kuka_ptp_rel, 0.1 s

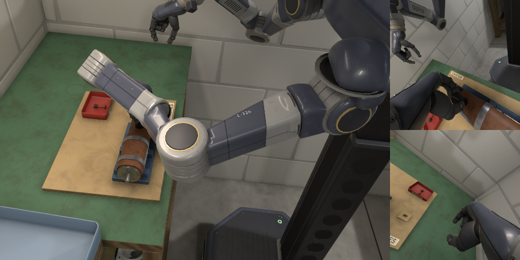R joints 65 50 -61 115 38 -92 25, 484 -287 1054, 6 0 -100, 100 -6 6, 17, tips 15 25 124, 15 70 126, 7 44 74, -10 40 66, -21 39 59. L joints 17 77 -84 58 112 -82 -81, 504 11 987, 0 0 -100, 48 88 0, 20, tips 21 -29 124, 24 -64 125, 5 -64 125, -10 -43 56, -22 -42 51. Torso joints 645. Base. Camera 338 762 1685, 1 -72 -70, -99 -8 8

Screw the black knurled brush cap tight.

R: PTP_REL {A1 0.03, A2 -0.01, A3 0.00, A4 0.05, A5 0.00, A6 -0.02, A7 0.00}
R: GRIP(16.7)
L: PTP_REL {A1 0.13, A2 0.36, A3 0.33, A4 0.21, A5 0.08, A6 -0.41, A7 0.31}
L: GRIP(21.9)
L: SET_thumb({thumb_x 0.5, thumb_y 1.3, thumb_z 0.1})
L: SET_index({index_x 0.0, index_y -1.3, index_z 0.0})
L: SET_middle({middle_x 0.1, middle_y -2.0, middle_z 0.0})
